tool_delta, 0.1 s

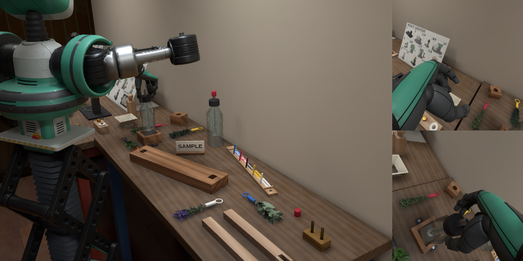R -240 516 1672, 0 100 -1, 50 1 87, 56, tips 15 11 124, 24 82 125, 6 83 125, -10 40 63, -21 39 59. L -440 419 1806, 71 70 -4, -16 11 -98, 32, tips 15 -14 124, 15 -79 126, 7 -43 74, -10 -40 66, -21 -39 59. Base. Camera 724, -2 38 93, 100 4 0

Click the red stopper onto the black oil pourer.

R500500484t500500500i500500500m500500500r500500502l500500501 L500500500500500500499t500500500i500499500m500500500l500500500 B500500500
